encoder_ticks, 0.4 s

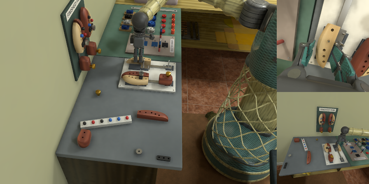R joints 95 103 81 117 -94 -86 -111, 465 -667 63, 1 0 -100, 82 58 0, 54. Torso joints 590. Base. Camera 1351 99 953, -53 -46 -71, -66 75 2
3123,3220,2974,3377,984,1064,784,54,590,0,0,2048

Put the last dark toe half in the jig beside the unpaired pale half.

3145,3217,3007,3380,1004,1015,788,54,590,0,0,2048
